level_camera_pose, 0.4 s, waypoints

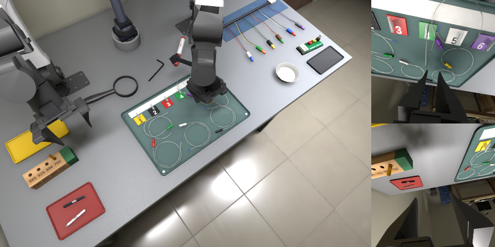R -247 562 225, 43 77 -47, 76 -3 65, 75. L 81 644 386, 20 93 -32, 83 2 56, 25. Camera 700, 5 91 41, 100 -6 0
R438640306543577453576497565075 L520661346520593468583502556025

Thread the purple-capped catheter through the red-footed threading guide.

L519665343521591465586500551025
